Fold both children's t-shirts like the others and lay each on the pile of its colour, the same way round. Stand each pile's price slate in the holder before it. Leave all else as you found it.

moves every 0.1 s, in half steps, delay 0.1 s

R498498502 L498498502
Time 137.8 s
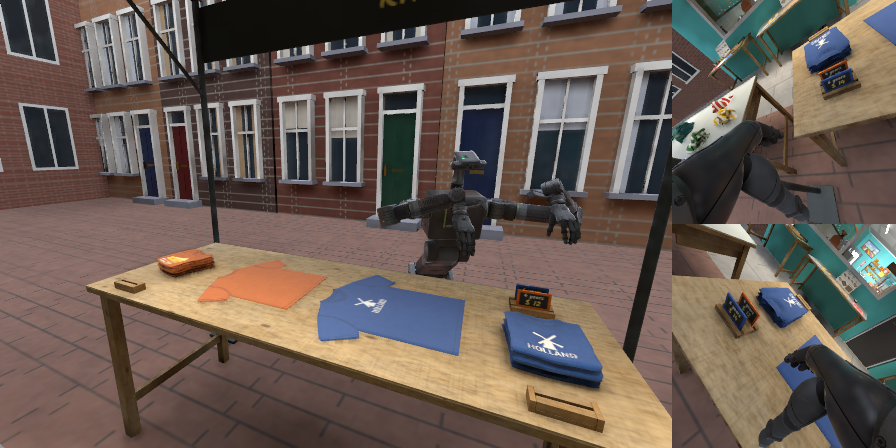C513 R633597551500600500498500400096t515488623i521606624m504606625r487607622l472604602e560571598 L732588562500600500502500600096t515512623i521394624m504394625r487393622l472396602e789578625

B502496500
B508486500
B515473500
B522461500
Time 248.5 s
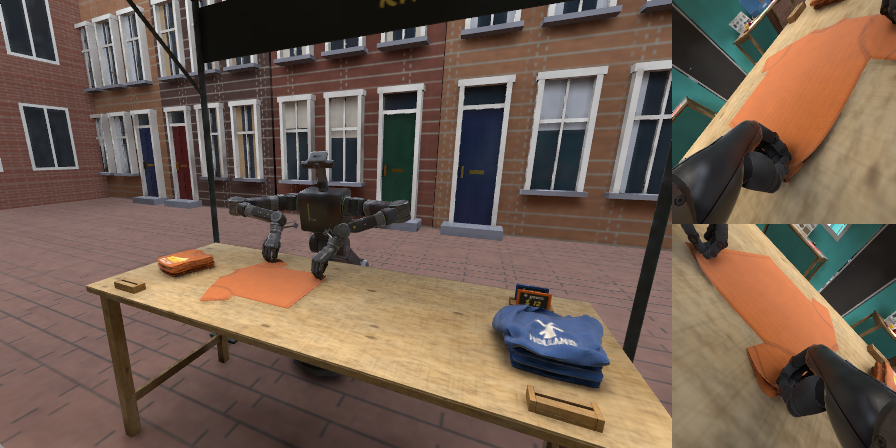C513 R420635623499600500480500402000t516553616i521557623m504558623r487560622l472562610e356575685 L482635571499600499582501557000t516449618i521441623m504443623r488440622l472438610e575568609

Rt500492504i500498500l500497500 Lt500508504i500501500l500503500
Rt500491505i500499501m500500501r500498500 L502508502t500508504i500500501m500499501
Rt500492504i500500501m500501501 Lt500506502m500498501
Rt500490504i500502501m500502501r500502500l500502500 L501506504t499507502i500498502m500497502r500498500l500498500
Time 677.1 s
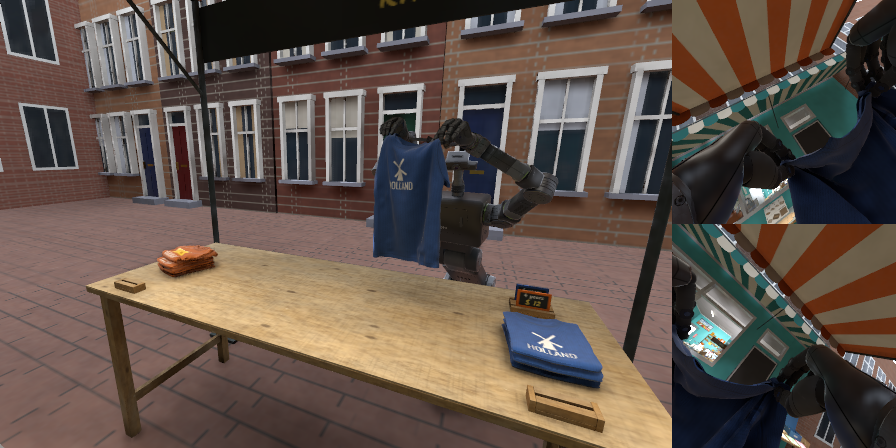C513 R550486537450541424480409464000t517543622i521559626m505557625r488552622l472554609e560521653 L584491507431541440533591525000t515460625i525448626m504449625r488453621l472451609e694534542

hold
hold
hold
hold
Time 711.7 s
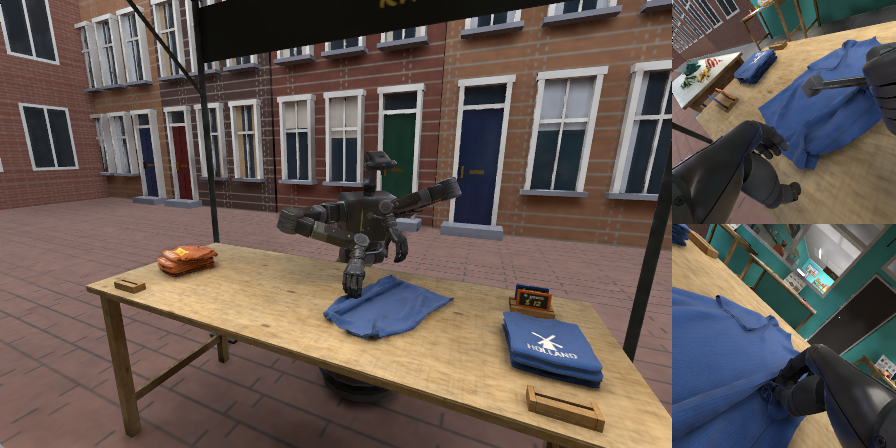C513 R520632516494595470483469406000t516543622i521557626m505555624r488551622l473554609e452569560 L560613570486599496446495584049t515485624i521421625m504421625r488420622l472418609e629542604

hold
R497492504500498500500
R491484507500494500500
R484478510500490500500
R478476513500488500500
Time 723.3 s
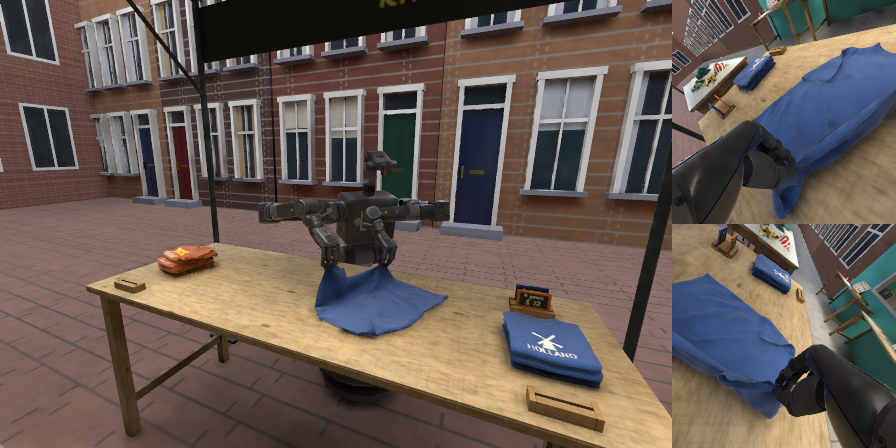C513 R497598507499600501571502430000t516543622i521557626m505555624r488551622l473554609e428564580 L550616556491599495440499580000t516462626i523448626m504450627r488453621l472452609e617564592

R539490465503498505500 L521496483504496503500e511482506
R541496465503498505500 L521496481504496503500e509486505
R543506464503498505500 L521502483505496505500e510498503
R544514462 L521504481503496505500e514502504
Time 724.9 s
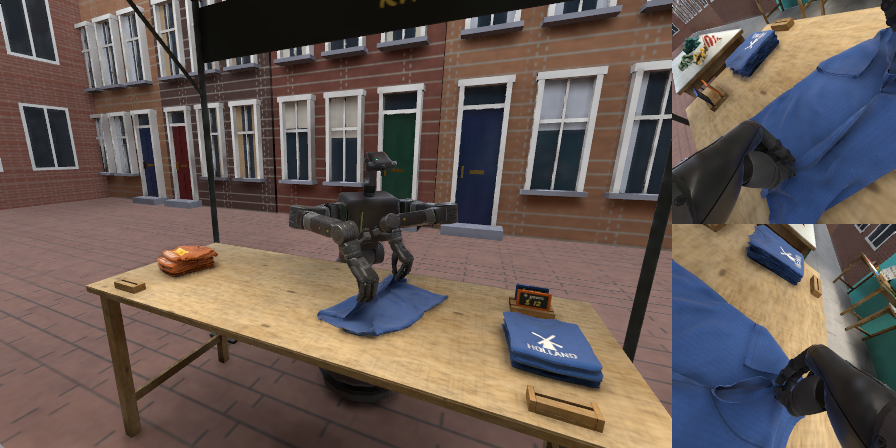C513 R525619481489599511572516432000t516543622i521557626m505555624r488551622l473554609e466565554 L563625543482598504434485573000t516461626i523448626m504449627r488453621l472452609e626568595

R518528486 L508510497502498502500e504520501
R516526488500500502500 L506508497502498502500
R514526490501500504500 L505506497
R513522492 L504506499502500502500
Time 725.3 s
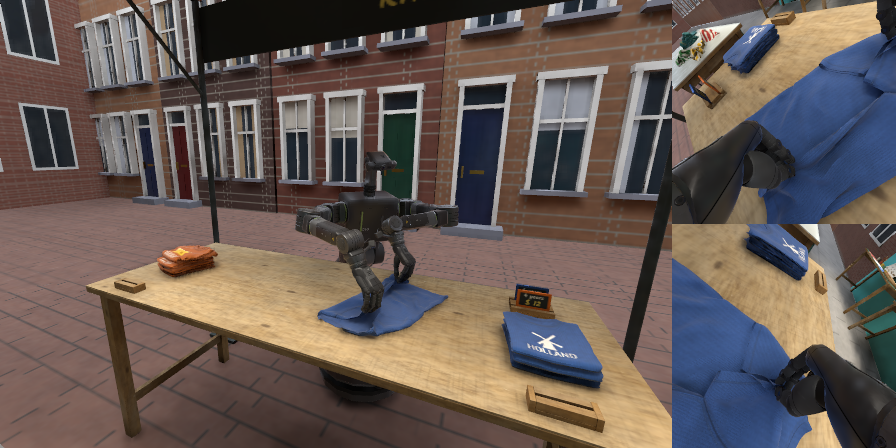C513 R528625477487598512572518433000t516543622i521557626m505555624r488551622l473554609e473568552 L564627542481598505433483572000t516461626i523448626m504449627r488453621l472452609e626571595

hold
R502502502
L500496502
hold
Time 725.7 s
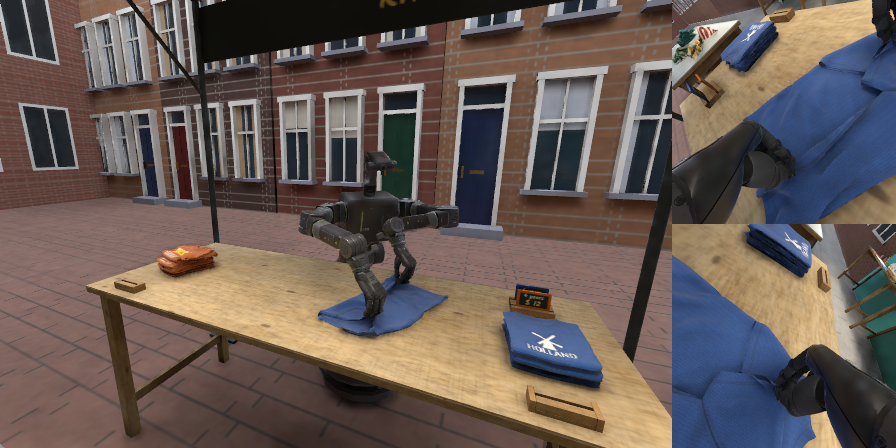C513 R529627477487598512572518433000t516543622i521557626m505555624r488551622l473554609e475569552 L564628542481598506433482572000t516461626i523448626m504449627r488453621l472452609e627571595

hold
hold
R497484508 L499494506
R490472513e485482506 L495488507
R486462516498500498500e475476509 L492484511498502498500
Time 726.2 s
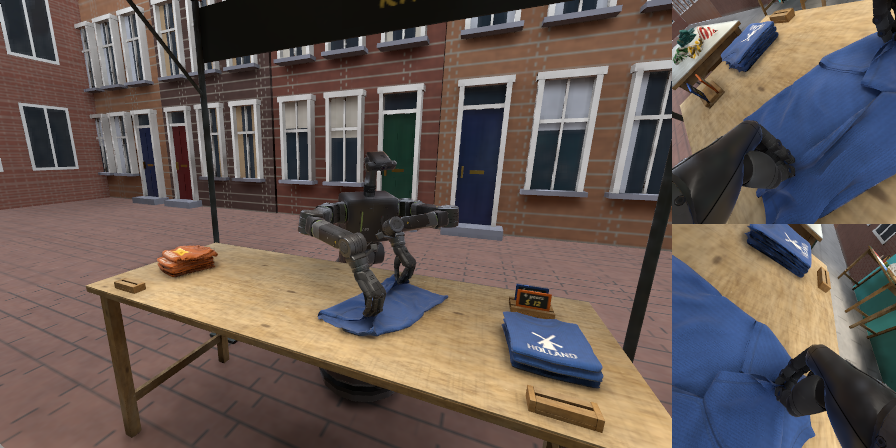C513 R528624478487598512572518433000t516543622i521557626m505555624r488551622l473554609e473568552 L564627542481598506433482572000t516461626i523448626m504449627r488453621l472452609e627571595

R485460518498500498500 L490484513
R483460520498500498500 L492484513498502498500
R483460522498500498500 L492484511
R481460522 L490484513496502499500
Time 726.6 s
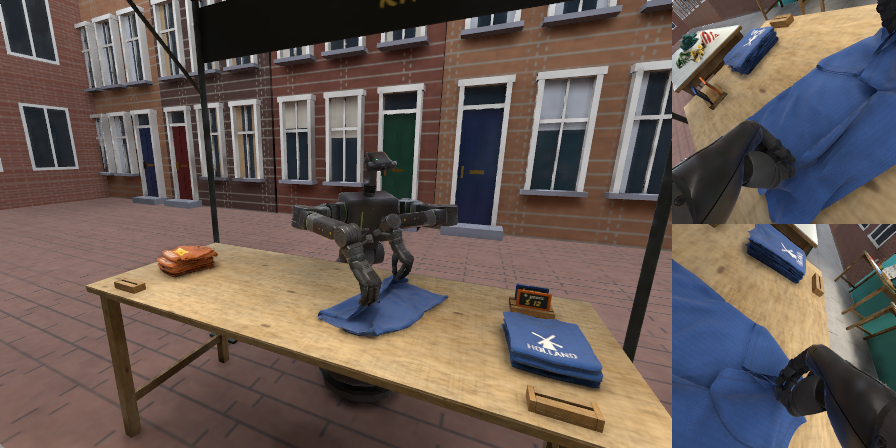C513 R524617481489599510572515432000t516543622i521557626m505555624r488551622l473554609e466563555 L562624544482598505434484573000t516461626i523448626m504449627r488453621l472452609e626569595

R481458524498500498500 L488484514
R478458525 L488484514498502498500
R476460527498500498500 L490484515498502498500
R474462527498500498500 L488484516496502497500
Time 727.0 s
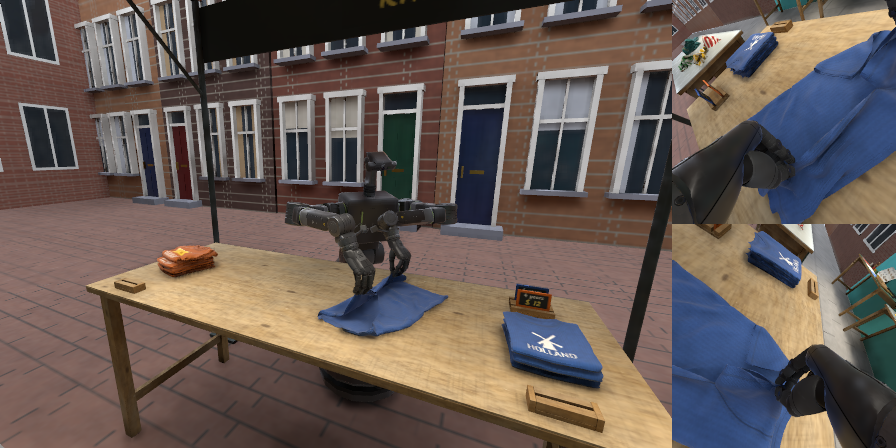C513 R519608487490599509572513432000t516543622i521557626m505555624r488551622l473554609e458561558 L559621547483599503435487575000t516461626i523448626m504449627r488453621l472452609e624568594

R474464529498500498500 L488486516
R472466530498502498500 L485486518498502498500
R471466532498502498500e462488523 L485486518498504498500
R469464536498500498500e458488528 L483486520496504497500
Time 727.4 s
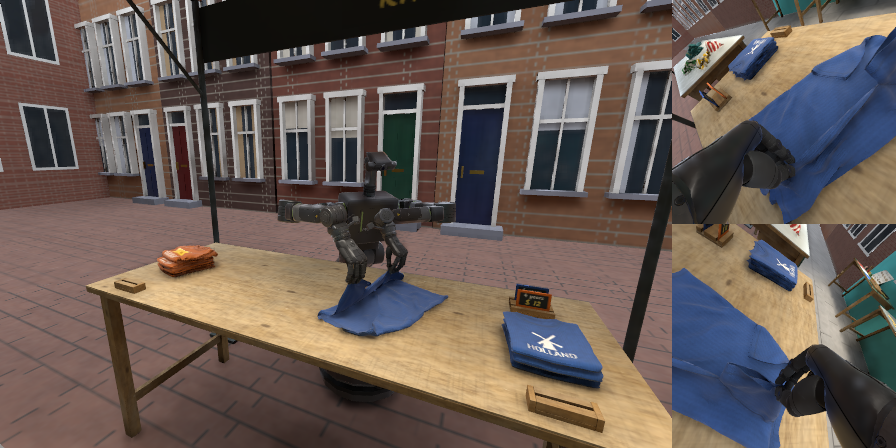C513 R514603491492599508572511431000t516543622i521557626m505555624r488551622l473554609e450559563 L556619550485599502436489576000t516461626i523448626m504449627r488453621l472452609e622566594

R467464536498500498500 L483486520496504497500
R465468535498502498500 L483488520498504498500
R464474537498502498500 L483490520498504498500
R464480539498500498500 L481492522496504497500
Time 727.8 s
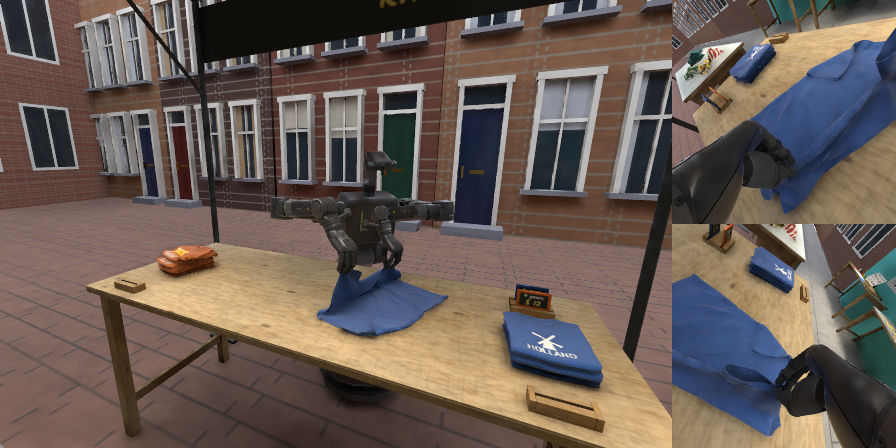C513 R506596498494600506571508430000t516543622i521557626m505555624r488551622l473554609e441558569 L553616553487599500438491578000t516461626i523448626m504449627r488453621l472452609e620564593

R462488539498500498500 L481494524e482492496
R460496541498502498500 L478500527498504500500e480494495
R455508544498502498500 L476508529498504498500e478496495
R453516548498502498500 L471514532498504498500e475504492
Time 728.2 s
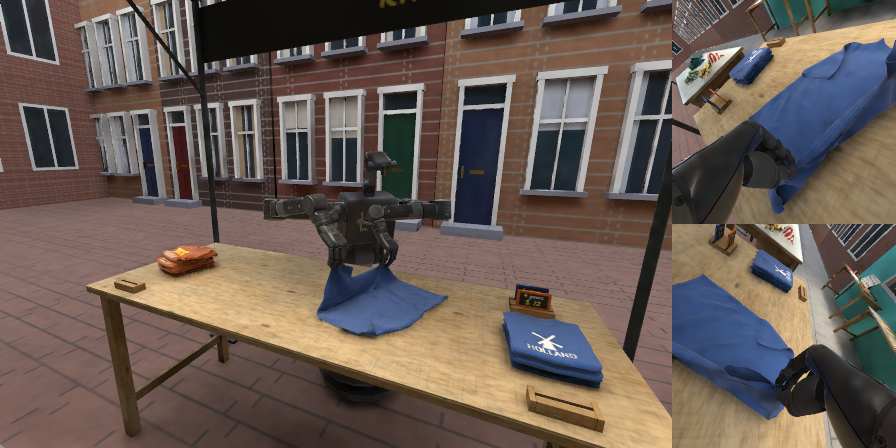C513 R496597507496600504571506430000t516543622i521557626m505555624r488551622l473554609e431561577 L547617559488599499440494580000t516461626i523448626m504449627r488453621l472452609e616563592

R453520550 L471518532498504500500
R459522545498500498500 L474518529498504500500
R469516536 L481514524498504498500
R481510522 L490508517
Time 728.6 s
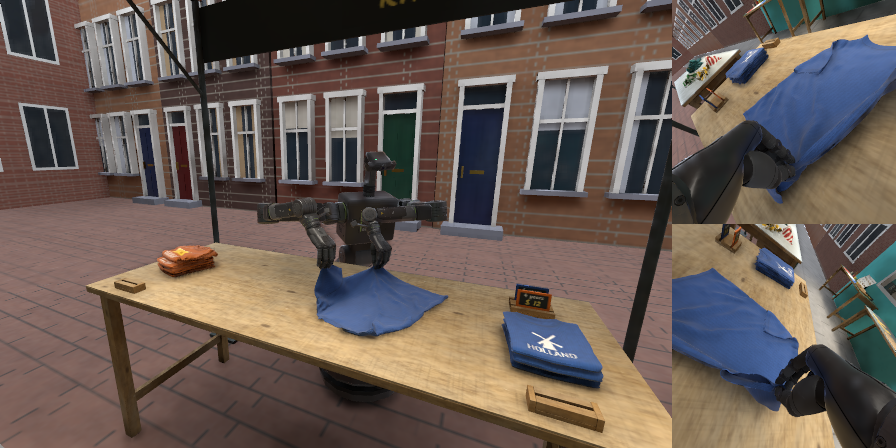C513 R489601515498600503571504429000t516543622i521557626m505555624r488551622l473554609e423567587 L542621563489599498442496581000t516461626i523448626m504449627r488453621l472452609e611565591

R495502507 L497502508498502500500
R513494492 L504498499500500502500
R527486480 L511494491500498502500
R536482471e529474468 L516492488502496500500
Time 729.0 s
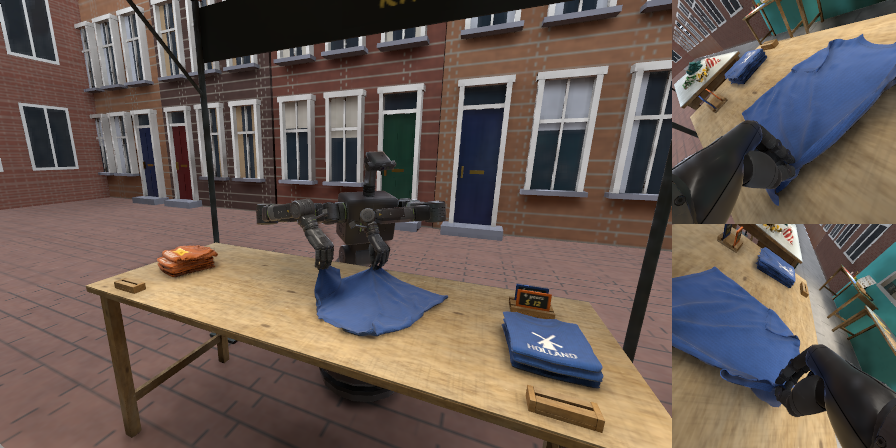C513 R491600513497600503571504429000t516543622i521557626m505555624r488551622l473554609e424567585 L543621563489599497442496581000t516461626i523448626m504450627r488453621l472452609e612565591

R539484467502498502500 L518492486502496500500
R537488467 L518494484502496502500
R537498469502498502500 L518496484502496502500
R537506469502498502500 L516500486502496502500
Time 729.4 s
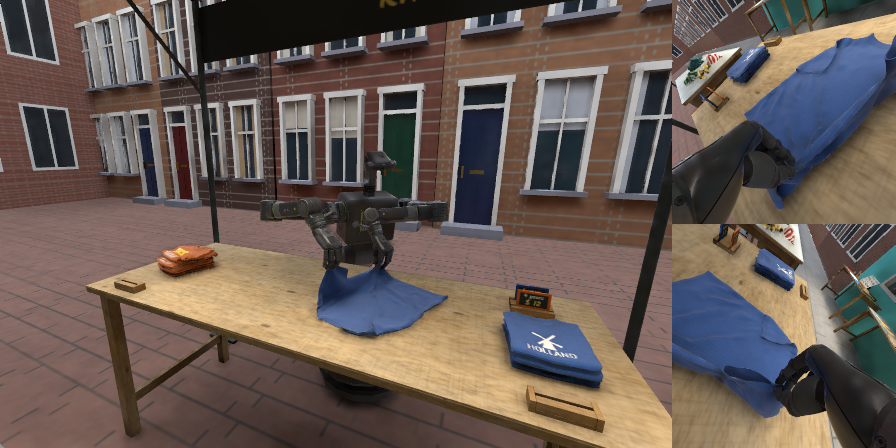C513 R498599506496600505571506430000t516543622i521557626m505555624r488551622l473554609e431562577 L546620560488599499440494580000t516461626i523448626m504450627r488453621l472452609e615565592

R539514467 L516502486502496502500
R539520467501500504500 L518504484502496502500
R537524469 L518504484502496502500
R536526471502498502500 L518504486502496502500
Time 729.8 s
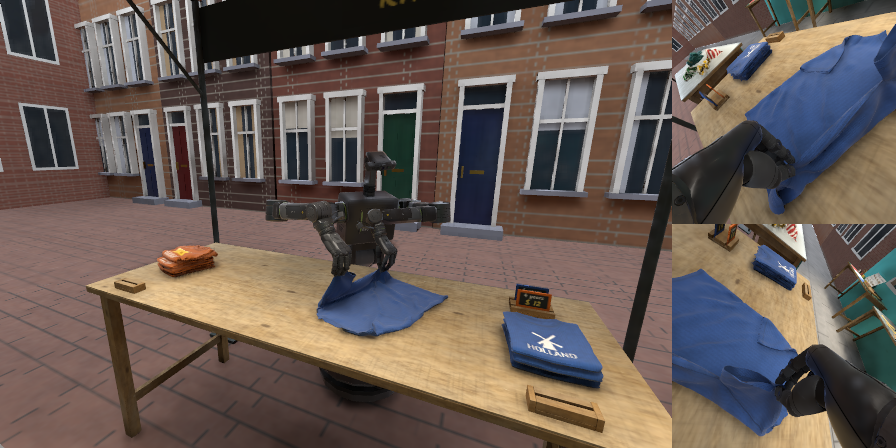C513 R505603499494600506572509431000t516543622i521557626m505555624r488551622l473554609e439561570 L549621556487599500438492578000t516461626i523448626m504449627r488453621l472452609e617567592

R532528472502498502500 L516506486502496502500
R530526476 L514506488504498503500
R527526478502500502500 L514506490504498503500
R525526481502500502500e533498478 L513506492502496502500
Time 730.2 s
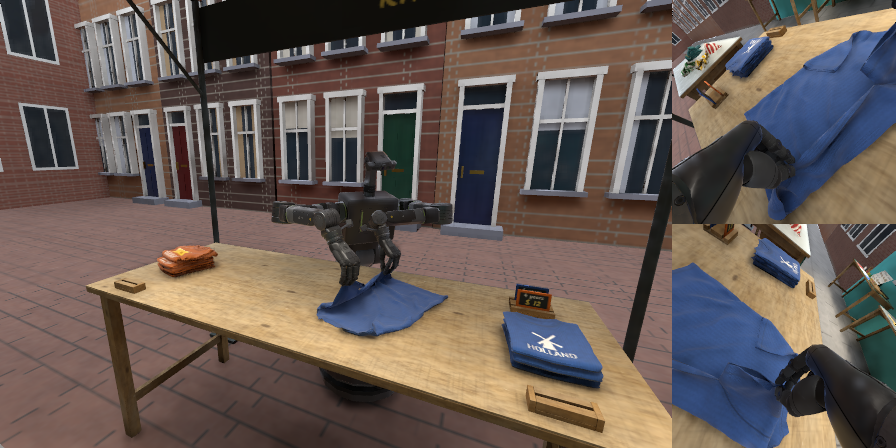C513 R511609494492599508572511432000t516543622i521557626m505555624r488551622l473554609e446562564 L552623553485599502436489576000t516461626i523448626m504449627r488453621l472452609e620568593

R523526481501500504500e533500480 L511508491502496502500
R521524483e529508482 L511508491502498502500
R520528485502500502500e529514482 L511506491502498502500
R520528487502500502500e529510484 L511506493502498502500
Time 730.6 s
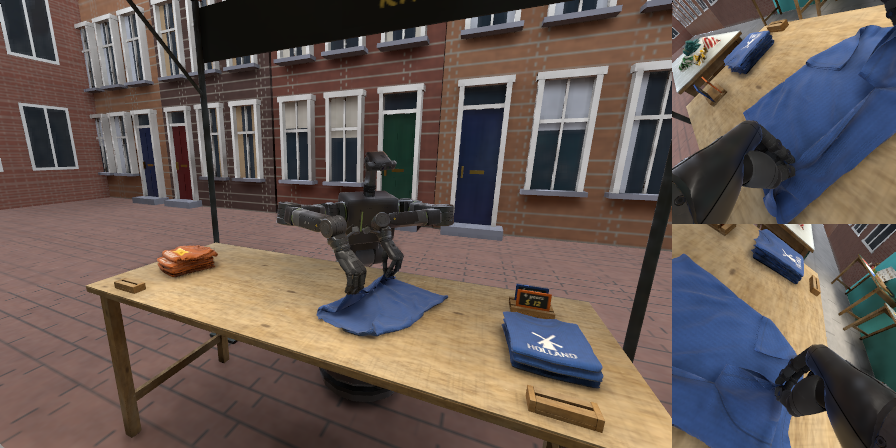C513 R516616489490599510572514432000t516543622i521557626m505555624r488551622l473554609e453562561 L554625551483599503435486574000t516461626i523448626m504449627r488453621l472452609e621570593

R518528488 L509508495502498502500
R516526488500500502500 L509508495502498502500
R514526490502500502500 L507508495502498502500
R513526492502500502500 L507508495502498502500
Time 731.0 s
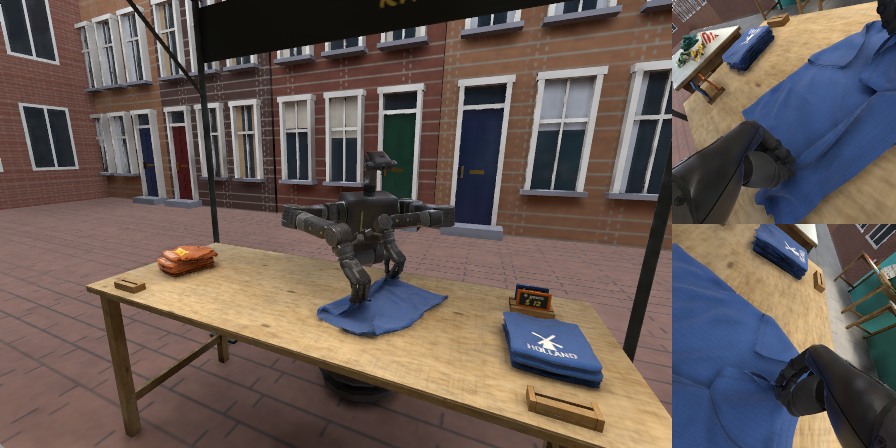C513 R519622487489599511572516432000t516543622i521557626m505555624r488551622l473554609e458565558 L556627550482598504434485574000t516461626i523448626m504449627r488453621l472452609e622571593

R511524491 L506508497502498502500
R509522493500500502500 L506506497
R509518495 L506504499502498500500
R506510499 L504502501
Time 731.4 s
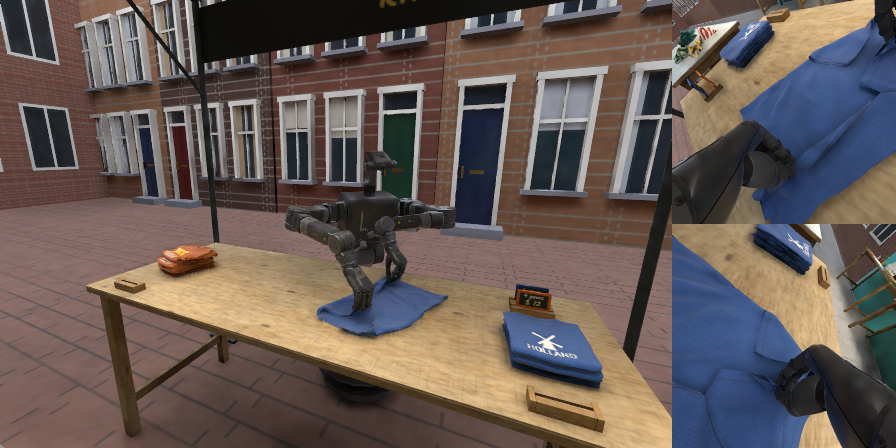C513 R521627485488599512572517432000t516543622i521557626m505555624r488551622l473554609e461567556 L557629548481598506433483572000t516461626i523448626m504449627r488453621l472452609e623572593

hold
hold
hold
hold
R504504501502500500500 L504504501
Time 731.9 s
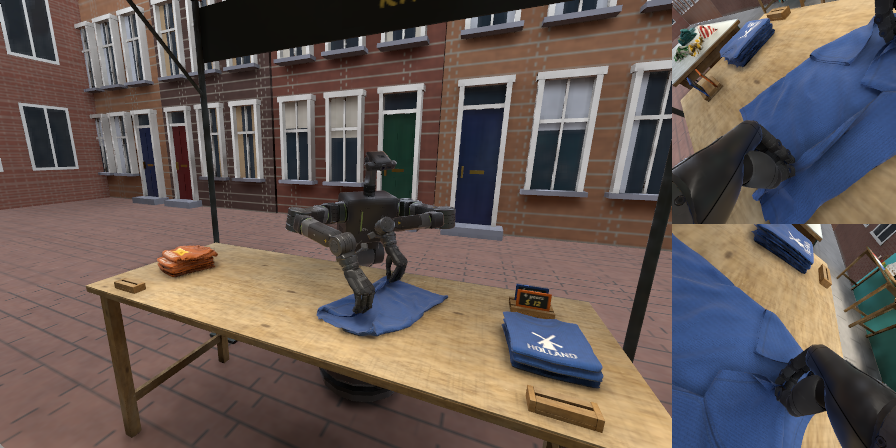C513 R521627485488599511572517432000t516543622i521557626m505555624r488551622l473554609e461567556 L557629549481598506433483572000t516461626i523448626m504449627r488453621l472452609e623573593

R504512499t500508497i500491497m499500500r500502500l499502500 L506508497500502502500t501480493i497510496m500507496r500498500l500498500
R506512497t499496501i500499499m500505501r500508500l499507500 L511510495t500494497i498500499m500498498r500492501l499491501
R507506495t499492502i500501500 L511506493t499497499m500499498r500494500l500495500
R508502497t499485502i500508499m500510501r500508499l500511500 L509502493t499504499i499495499m500493499r500491500l500492500e502496500
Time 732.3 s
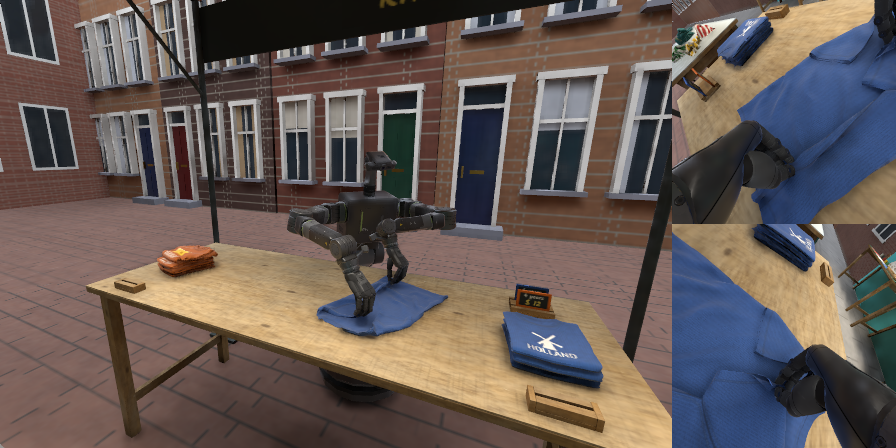C513 R522630483488598512572518433005t515538624i521558626m504559625r488558622l472560609e463569555 L558631547480598506434482573000t516461625i521446626m504447626r488447621l472445610e624574594

R508500497t499491502i500504500m500502501r500504500l501504500 L509500493t499501499i499499499m500497499r500497500l501498499
R506496497t500491501i500507500m500505501r500507500l501507500 L509496495t499507499i500493499m500492499r500493500l501494499
R506492497t500498500i500502500m500501500r500504500l500503500 L508494497t500502500i500498500m500498500r500498500l500497500
R506488497t500494500i500507500m500507500r500508500l500508500 L508488497t500507500i500493500m500493500r500493500l500492500
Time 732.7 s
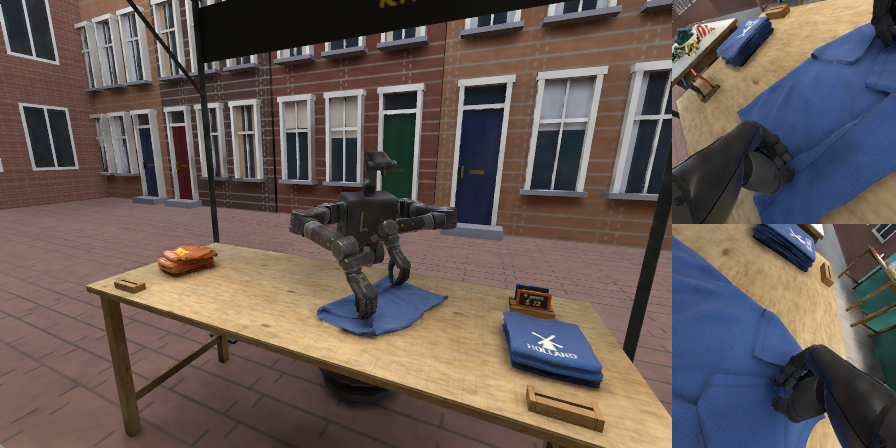C513 R523630482488598512572518432021t515529625i521565625m504564625r488564622l473567609e465569554 L560631546480598506434482573010t515465624i521441625m504441625r488441621l473440609e625573594

R506482499t500500499i500501500m500501500r500501500l500501500 L506482497t500503500i500497500m500497500r500496500l500495500
R504470501t500495500i500505500m500506500r500506500l500505500e510482497 L504472499t500508500i500492500m500492500r500491500l500491500
R504462501t500499500i500501500m500501500r500501500l500501500e510480497 L504464501t500502500i500498500m500498500r500497500l500497500
R508458503496506497500t500493500i500507500m500507500r500507500l500507500 L510456501498500500500t500507500i500493500m500494500r500494500l500493500
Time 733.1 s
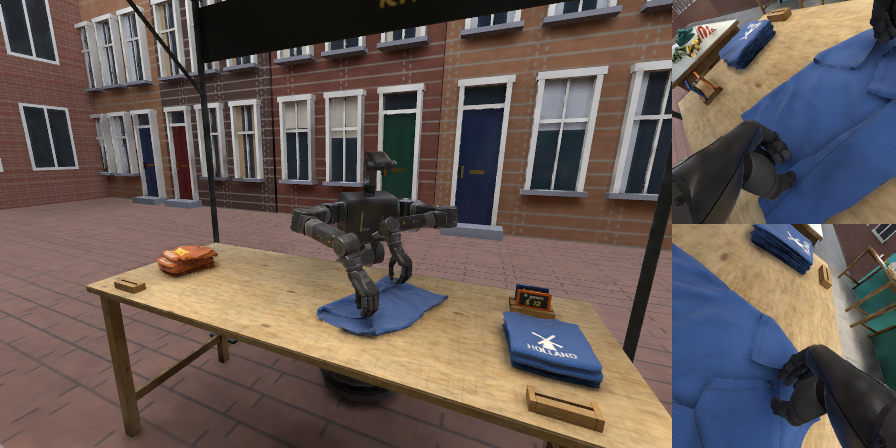C513 R524625482488598512572517432029t515525625i521569625m504569625r488570622l472571609e467566554 L561626545480598506434482573022t515471624i521435625m504435625r488434621l472432609e625570595

R513462508493510493500t500498500i500501500m500501500r500501500l500502500 L518456504t500503500i500498500m500498500r500498500l500498500
R517462510489512490500t500493500i500506500m500506500r500506500l500506500 L522458505498500498500t500508500i500492500m500492500r500493500l500493500
R517466510489512490500t500498500i500501500m500501500r500501500l500501500 L523462505t500502500i500498500m500498500r500498500l500498500
R515474510489514490500t500497500i500503500m500503500r500503500l500503500 L525466506t500507500i500493500m500493500r500493500l500493500
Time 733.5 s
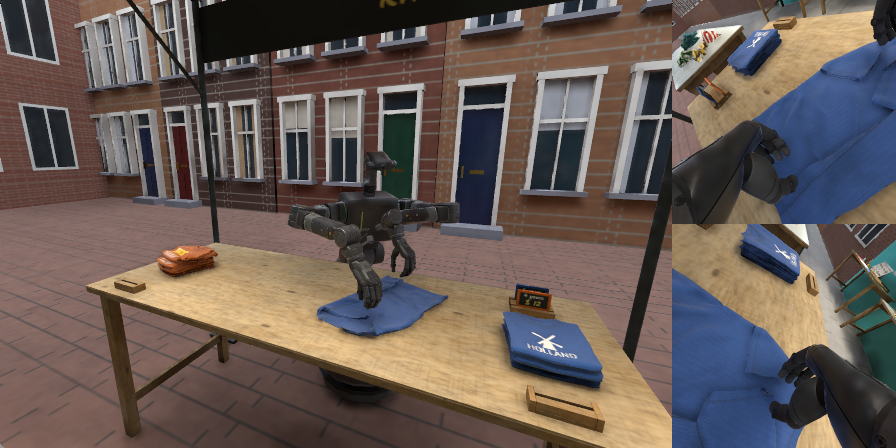C513 R527617483495600506566508425039t515520625i521574625m504574625r488574622l472576609e463563556 L565617545481598505433484573033t515477624i521429625m504429625r488429621l472427609e628566596

R515482510489514492500l500501500 L527470506498500500500t500503500i500498500m500498500r500498500l500498500
R516486512489512492500m500501500r500501500 L531472506t500508500i500493500m500493500r500492500l500493500
R516488512489512492500t500501500i500499500m500499500r500499500l500499500 L533472507t500502500i500498500m500498500r500498500l500498500e524482515
R516492514487512492500r500499500 L535474507t500507500i500493500m500493500r500493500l500494500
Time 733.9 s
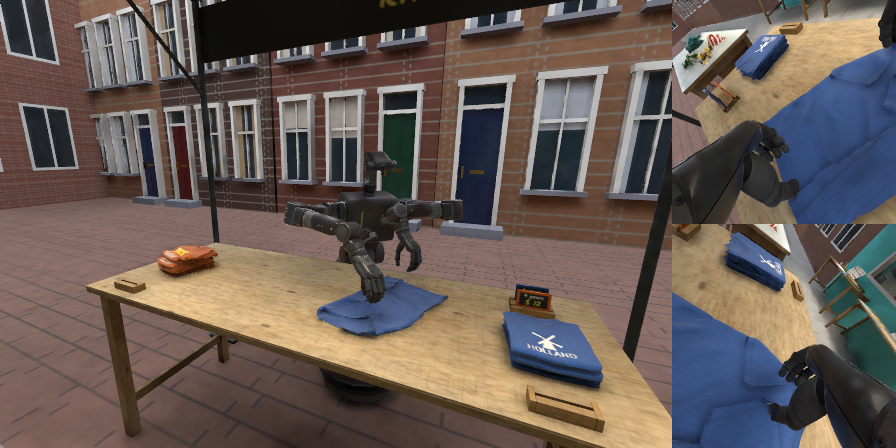C513 R531615484501600498559498419040t515519625i521574625m504574625r488575622l472577609e459561558 L572612546481598504433485573045t515483624i521423625m504423625r488423622l472421609e634563599

R516492516487512492500r500499500l500498500 L535476507498500498500t500502500i500498500m500498500r500498500l500498500
R516494518489512492500i500499500r500499500 L539480508t500507500i500493500m500493500r500493500l500493500
R516494518489512492500t500501500e491488507 L543482508t501502500i500498500m500498500r500498500l500498500
R515496520489514492500i500499500m500499500r500499500l500499500 L545484508t501505500i500496500m500496500r500496500l500496500
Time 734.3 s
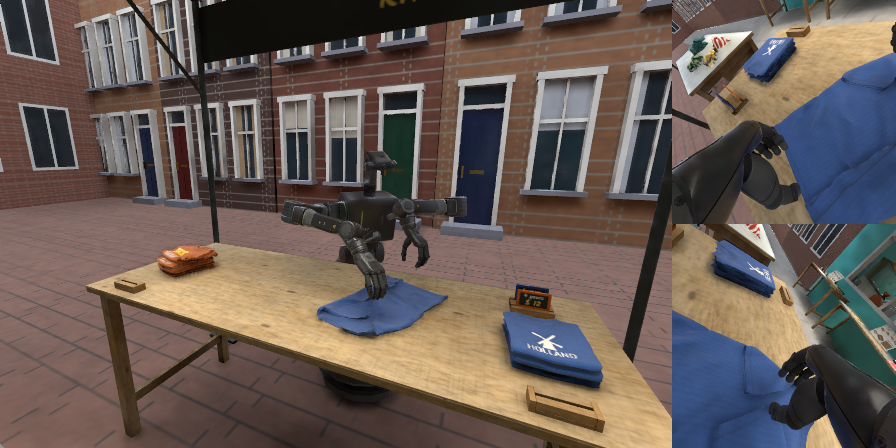C513 R533615487505599491552489416038t515520625i521573625m504573625r488574622l472576609e456559560 L578609547482598503433486573055t515488624i521418625m504418625r487417622l472415609e640561603

R515494520489512492500 L543486508
R510496514 L527490506i500498500
L512496504t500501500
hold
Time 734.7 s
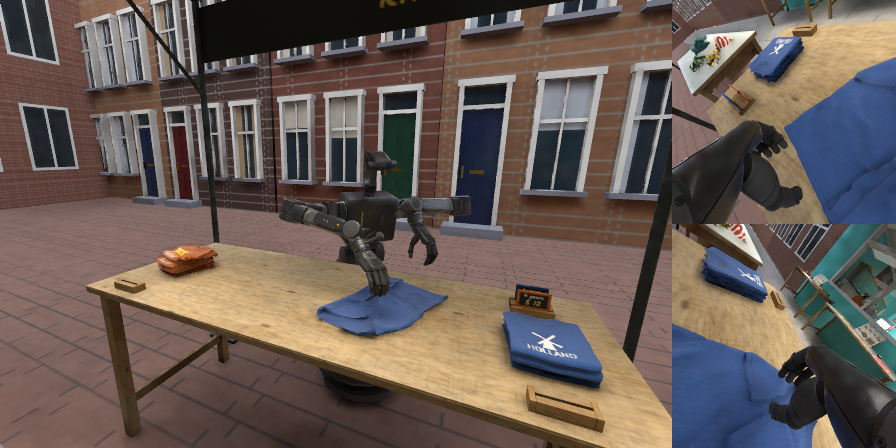C513 R535614489508599486547483414037t515521625i521573625m504573625r488573622l472575609e455559560 L584607548482598503433486573060t515491624i521416625m504416625r487416622l472413609e644561606

R500498502500500500500
hold
hold
R504502503 L505500497498498500500
R506510501l500501500 L510502489498498498500t500499500
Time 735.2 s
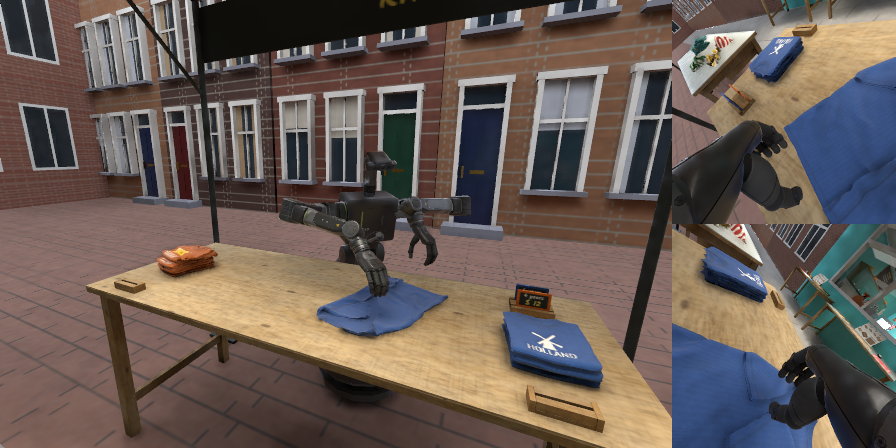C513 R535614489508599486547483413037t515521625i521573625m504573625r488573622l472575609e455559560 L584607548482598503433486573060t515491624i521416625m504416625r487416622l472413609e644561606

R508516499502498498500 L512504484498498498500
R508518497t500499500i500501500m500501500r500501500 L513506482498498498500
R508520497502496498500 L515508480496498497500
R508522499502496498500 L515510480
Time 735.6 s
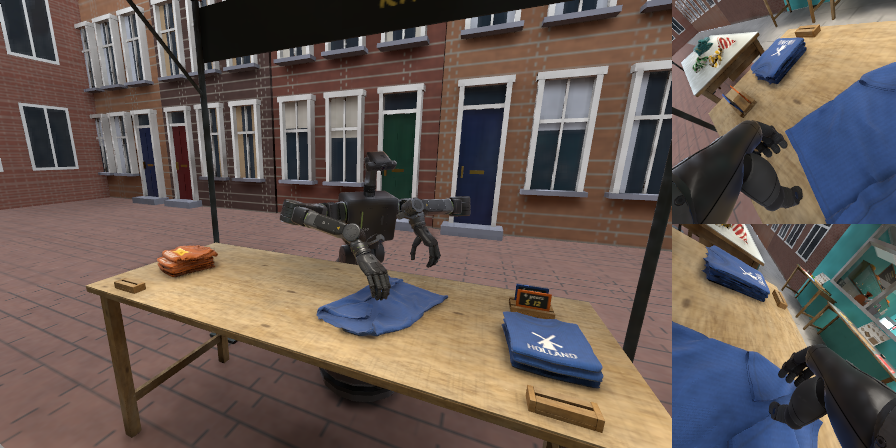C513 R537619488509599487549484414038t515520625i521573625m504573625r488574622l472576609e456561559 L587609543484599501432488572059t515490624i521416625m504416625r487416622l472413609e643562606

R506524497502496498500 L515512478497498495500e496500497
R508526497502496498500i500501500m500501500r500501500l500501500 L515514478t500499500i500501500r500501500l500501500
R506526497502496498500 L515514478497498495500m500501500
R506526497502496498500 L517516478497498495500m500500501
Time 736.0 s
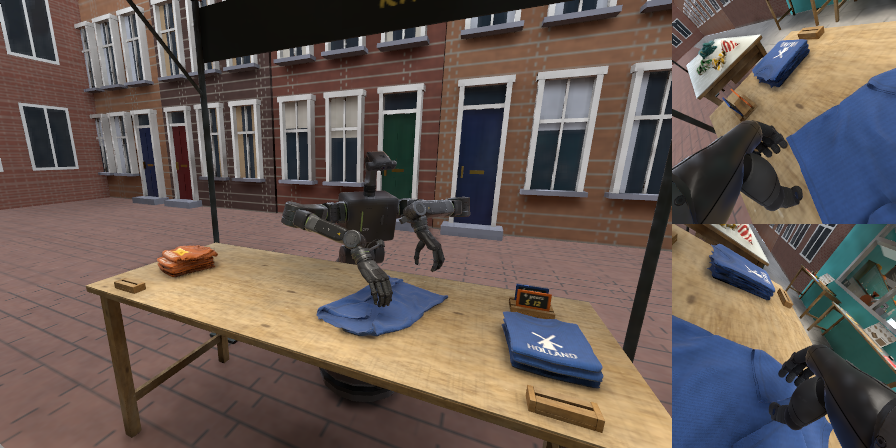C513 R538625487511599490551485415039t515520625i521574625m504574625r488575622l472576609e458564558 L590612538487599500431491571059t515490624i521417625m504416625r487416622l472414609e643563605

R505524497502498498500e511510493 L515516480497498495500m500501500
R504524499e513506494 L513518480496496497500t500499500i500501500
R502522498502500500500 L511520481496496497500
R502518498 L510520483497498495500
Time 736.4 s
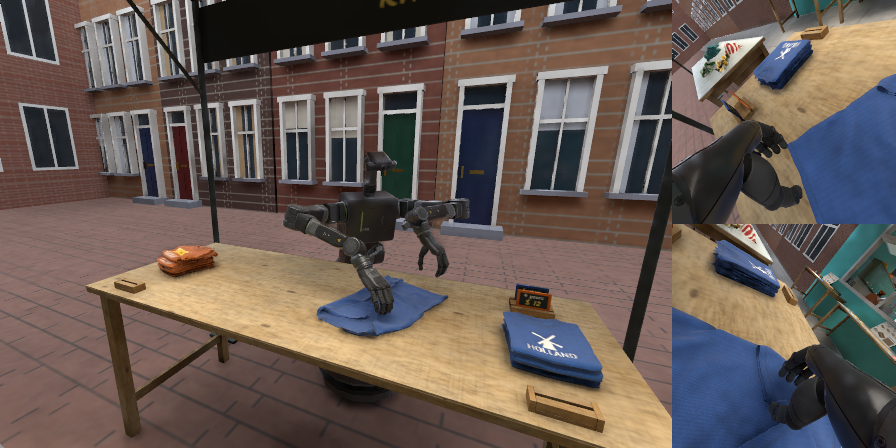C513 R539630486512599491552487415039t515520625i521574625m504574625r488575622l472576609e460565557 L593616533490599497429494570057t515489624i521417625m504417625r487416622l472414609e641565604

R502518498 L510524485497498495500
R502514500t500502500i500497500m500498500r500498500l500498500 L508522485497498495500
R502506498t501506499 L508524487
R502500498t500503500m500498500r500498500 L508524489496498497500
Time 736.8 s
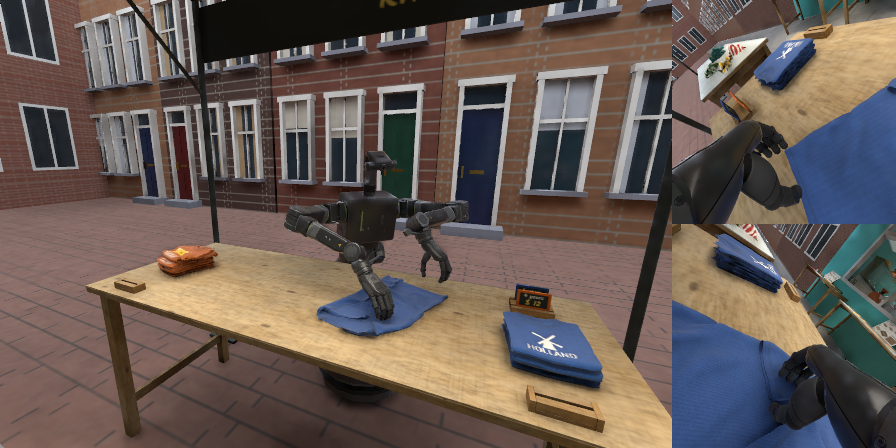C513 R539633486511599492552487415037t515521625i521573625m504573625r488574622l472576609e461567556 L595620530492600496428497569057t515489624i521418625m504417625r487416622l472414609e640568602

R504498499t500503500i500498500r500494500l500494500 L505526491497498495500
R504498499t500509498i500495499m500497499r500493500 L505526491
R504498499t501517496i499491498m500495499l500494500 L505526493498500498500
R504498499t502519495i499490498m500494499r500497500 L505526495498500498500
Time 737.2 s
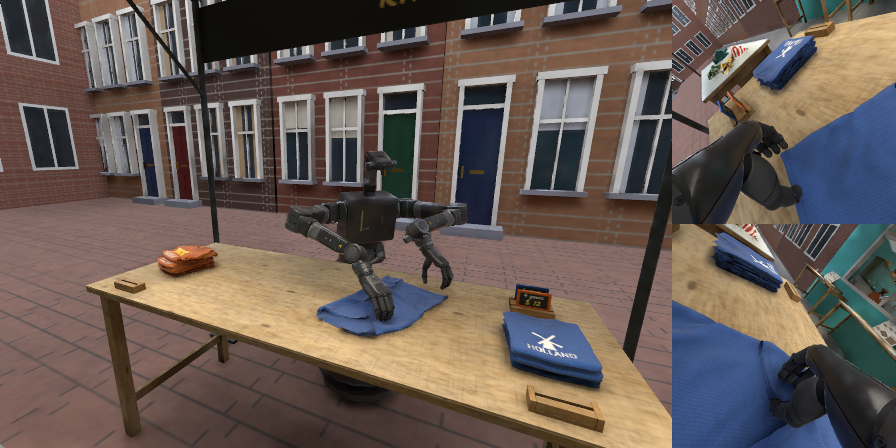C513 R540634485511599492552487415026t515528623i521569625m504571625r488568622l472570609e462567556 L596626527495600494427500569057t515489624i521418625m504417625r487416622l472414609e639571601

R504496499i500492498m500495499r500498500l501497500 L503524494498498498500
R502496498t501508498i500494499m500495499r500496500l501496500 L503522494498498498500e491508493
R502496498t500504499i500496499m500496499r500496500 L502520498498500498500
R504496499t500504499i500496499m500496499r500496500l500496500 L500516500498500498500
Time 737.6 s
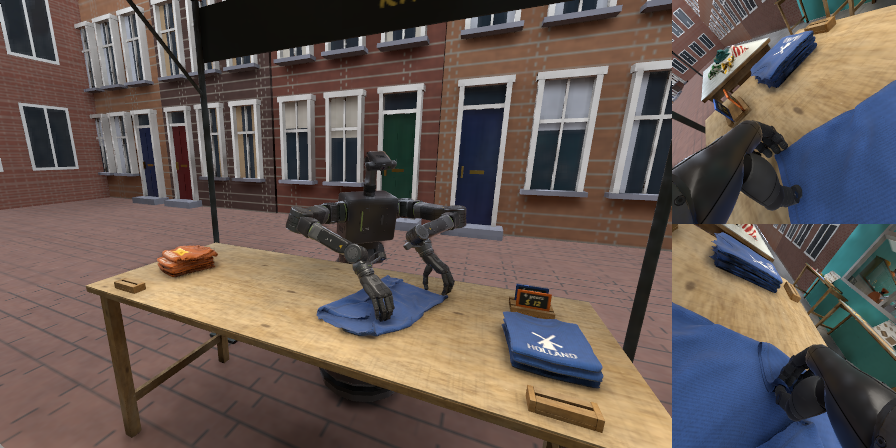C513 R540634484511599492552487415003t517544620i521559623m504564624r488564622l473565609e462568555 L596632526496600494427502568057t515489624i521418625m504417625r487416622l472414609e637573600

R504494499t500504499i500495499m500497500r500497500 L500508500
R504496499t500505499m500497500l500498500
R504496499i500495499r500498500l500498500 L502498502
R504496499t500506498i500494499m500498500r500498500l500498500
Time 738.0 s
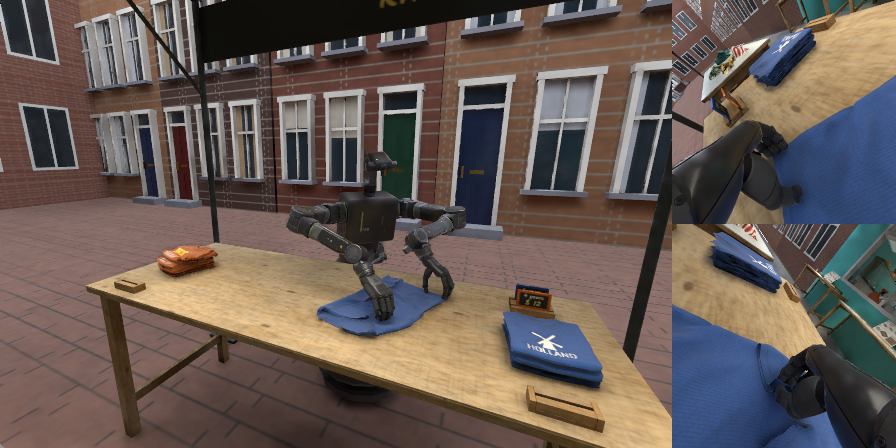C513 R541633483511599492552487415000t517544620i521559624m504560623r488560622l473562609e463568555 L596634525497600493427503568057t515489624i521418625m504417625r487416622l472414609e637574600

R502496498t500506498i500493499m500498500r500497500l500497500
R502498498t500507498i499492498m500497500
Rr500498500l500498500
Rt501508497i499492497m500497500r500498500l500498500
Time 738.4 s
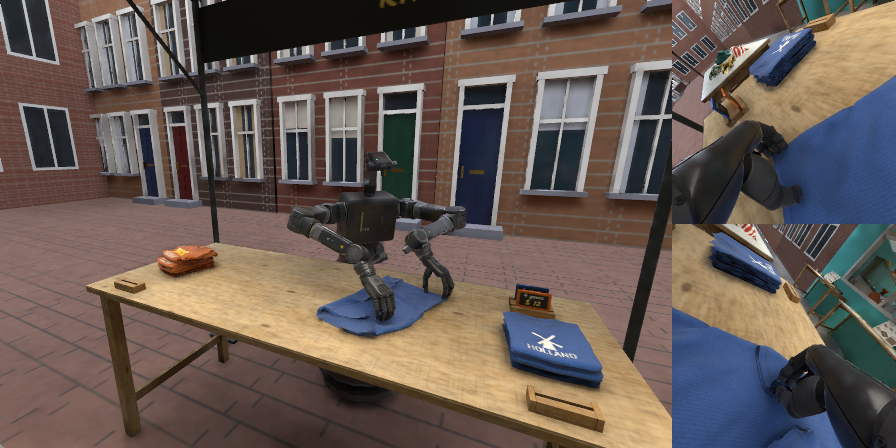C513 R541633482511599492552487415000t516545621i520559625m504557624r488556622l473558609e464568555 L596634526497600493427503568057t515489624i521418625m504417625r487416622l472414609e637574600

R502496502t501509496i500491497r500498500l500498500
Rm500497499r500498500l500498500
Ri500490497
hold
Rm500497499r500499500l500499500
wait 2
Rt501510497 L502500502
L502506502
L502510502
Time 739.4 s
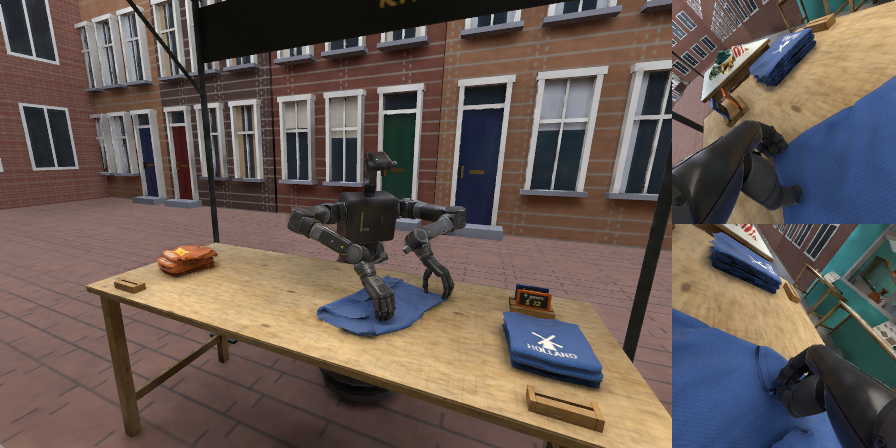C513 R542633482511599492552487415000t516545621i521558625m504557624r488554622l472556609e464568555 L596634526497600493427503568057t515489624i521418625m504417625r487416622l472414609e637574600

Rt501510496i499489497m500496499r500499500l500499500 L500512502
Ri499488496 L500512502
Rt502511495r500498500 L502514502
Rm501495498l500499500 L502512502
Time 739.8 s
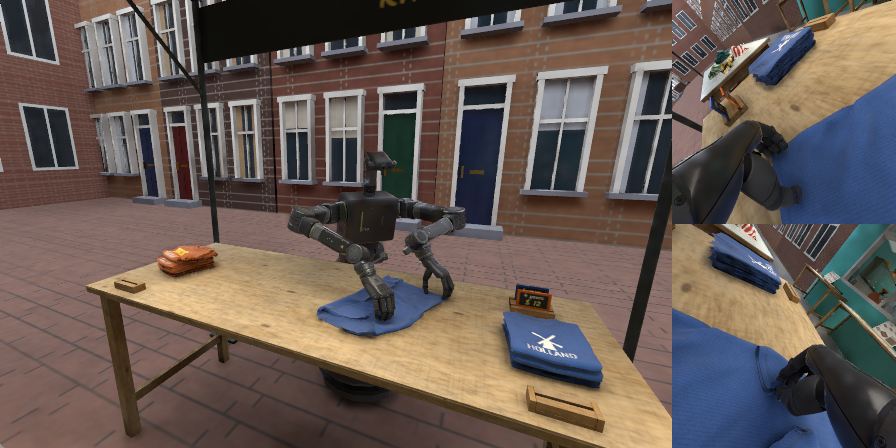C513 R541633482511599492552487415000t515545622i521558626m504557625r488553622l472555609e464568555 L596635525497600493427503568057t515489624i521418625m504417625r487416622l472414609e637575600

Rl500499500 L501508504
hold
L501506504
Lt500499501
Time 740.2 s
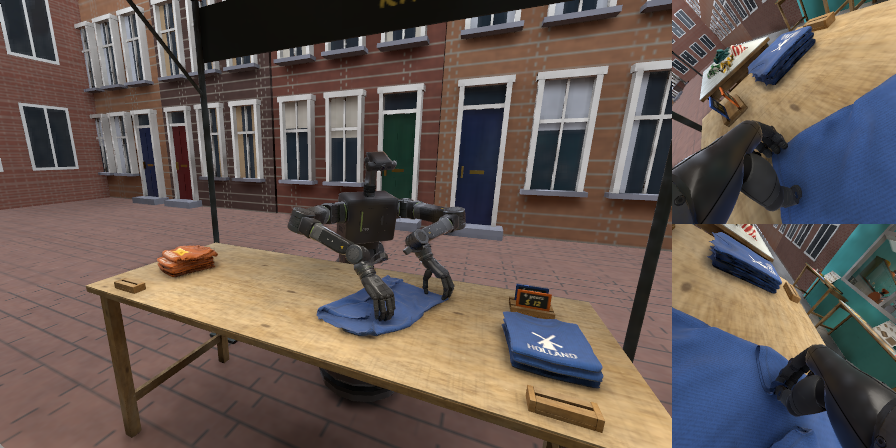C513 R542633482511599492552487415000t516545622i521558626m504556625r488552622l472554609e464568555 L596635525497600493427502568057t515489625i521418625m504417625r487416622l472414609e637575600

Lm500500501
hold
Lm500501501
hold
Lt500498500i500503500m500503500r500503500l500502500
L499506506t500497499i500502500m500502499r500507500l500507500
L495506507t500489499i500506500m500504499
L495504509t501481497i500510499m500506499r500505500l500505500
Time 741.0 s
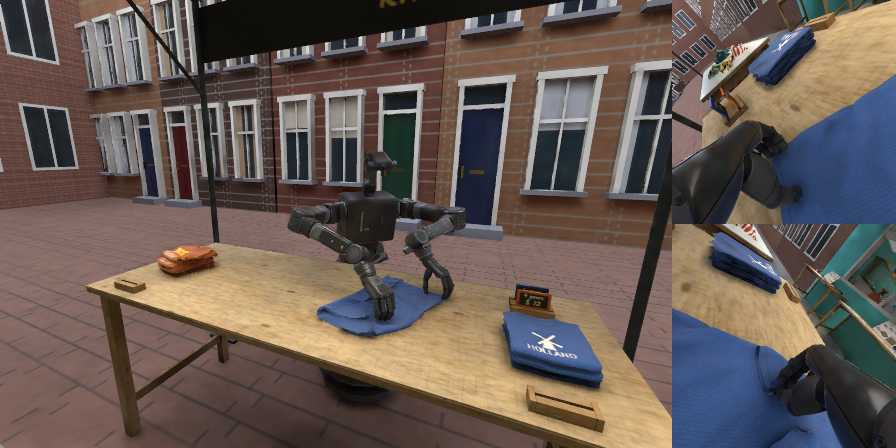C513 R542633482511599492552487415000t516545622i521558626m504556625r488552622l472554609e464568555 L596635526497600493427502568052t515486624i521420625m504420625r487422622l472420609e637575600

L495504509t501479497i500511499m500507499r500504500l500503500
L495504509t501482497i500510499m500507499r500505500l500505500
L495504509t501488498i500508499m500508500r500507500l500507500
L492504511t500492498i500507499m500508500r500507500l500508500
